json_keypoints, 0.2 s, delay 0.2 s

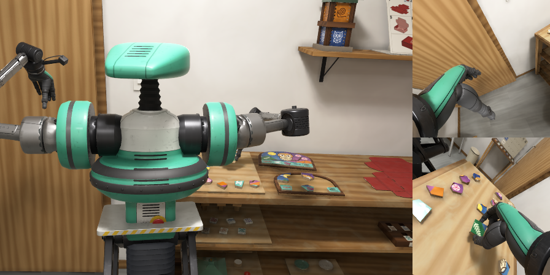R 478 -359 71, 2 2 -100, 7 100 2, 21, tips 15 20 124, 15 70 125, 7 44 65, -9 41 58, -21 40 53. L 447 373 329, 1 0 -100, -100 0 -1, 96, tips 15 12 123, 21 -106 124, 4 -106 125, -13 -107 122, -28 -104 102. Base. Camera -942 15 681, 93 -17 -33, -16 -99 5
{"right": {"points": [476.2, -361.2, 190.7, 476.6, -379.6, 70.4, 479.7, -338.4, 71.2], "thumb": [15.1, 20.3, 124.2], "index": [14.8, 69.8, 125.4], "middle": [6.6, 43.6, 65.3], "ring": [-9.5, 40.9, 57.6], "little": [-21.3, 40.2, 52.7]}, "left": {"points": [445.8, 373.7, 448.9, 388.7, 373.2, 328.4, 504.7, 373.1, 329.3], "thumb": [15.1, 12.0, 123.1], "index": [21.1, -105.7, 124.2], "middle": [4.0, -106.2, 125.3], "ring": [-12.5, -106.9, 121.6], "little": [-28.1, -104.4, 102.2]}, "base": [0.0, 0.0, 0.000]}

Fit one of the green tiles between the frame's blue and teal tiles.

{"right": {"points": [401.8, -456.6, 190.3, 401.5, -467.4, 70.0, 405.3, -440.9, 70.6], "thumb": [15.1, 30.2, 122.8], "index": [16.1, 59.9, 123.5], "middle": [6.6, 44.6, 63.6], "ring": [-10.5, 41.8, 55.8], "little": [-21.3, 41.2, 50.9]}, "left": {"points": [445.9, 374.0, 448.7, 388.8, 373.5, 328.3, 504.8, 373.5, 329.2]}}
